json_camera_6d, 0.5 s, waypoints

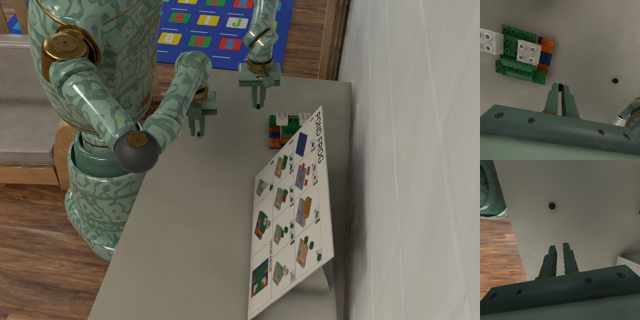R -116 -80 1429, -1 71 71, 100 -1 2, 14. L 52 -163 1481, 0 70 71, -100 2 -2, 8. Base. Camera 1790, 0 -70 -71
{"right": {"position": [-0.116, -0.080, 1.429], "rotation": [-0.023, -0.708, 0.706, 1.000, -0.011, 0.021], "gripper": 0.014}, "left": {"position": [0.052, -0.163, 1.481], "rotation": [0.029, 0.712, -0.701, -1.000, 0.020, -0.021], "gripper": 0.008}, "base": [0.000, 0.000, 0.000]}

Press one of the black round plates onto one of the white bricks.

{"right": {"position": [-0.120, -0.107, 1.512], "rotation": [-0.076, -0.707, 0.703, 0.997, -0.054, 0.054], "gripper": 0.014}, "left": {"position": [0.154, -0.155, 1.422], "rotation": [-0.001, 0.707, -0.708, -1.000, 0.001, 0.002], "gripper": 0.000}, "base": [0.000, 0.000, 0.000]}
